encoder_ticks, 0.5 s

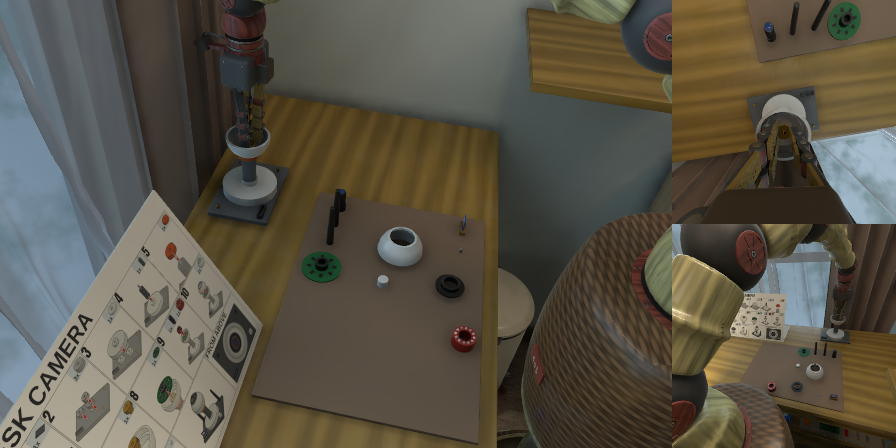R joints 31 50 18 53 0 58 166, 700 -398 148, 1 0 -100, 29 96 0, 18. Torso joints 271. Camera 541 537 829, -2 -72 -69, -100 -4 6
2399,2622,2254,2647,2049,2707,3937,18,271

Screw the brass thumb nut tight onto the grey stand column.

2399,2617,2253,2649,2051,2713,3446,18,271
